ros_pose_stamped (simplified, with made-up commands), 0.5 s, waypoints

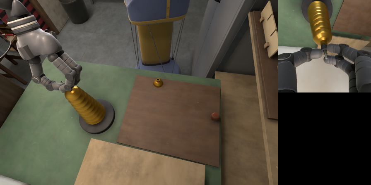R 793 -366 1236, 44 12 -89, 6 98 17, 5, tips 0 -16 159, 15 14 161, -15 9 159. Base. Camera 1039 -103 1624, -47 -7 -88, 5 99 -10
pose: {position: {x: 0.7930, y: -0.3658, z: 1.2364}, orientation: {x: 0.050, y: 0.971, z: 0.076, w: 0.223}}
gripper: {position: 0.0047}
thumb: {thumb_x: 0.0000, thumb_y: -0.0160, thumb_z: 0.1591}
index: {index_x: 0.0152, index_y: 0.0139, index_z: 0.1607}
middle: {middle_x: -0.0152, middle_y: 0.0085, middle_z: 0.1590}
base: {forward: 0.0000, left: 0.0000, turn_left: 0.000}

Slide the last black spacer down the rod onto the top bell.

pose: {position: {x: 0.7928, y: -0.3654, z: 1.2325}, orientation: {x: 0.050, y: 0.971, z: 0.076, w: 0.223}}
gripper: {position: 0.0139}
thumb: {thumb_x: 0.0000, thumb_y: -0.0214, thumb_z: 0.1591}
index: {index_x: 0.0152, index_y: 0.0190, index_z: 0.1607}
middle: {middle_x: -0.0152, middle_y: 0.0136, middle_z: 0.1590}
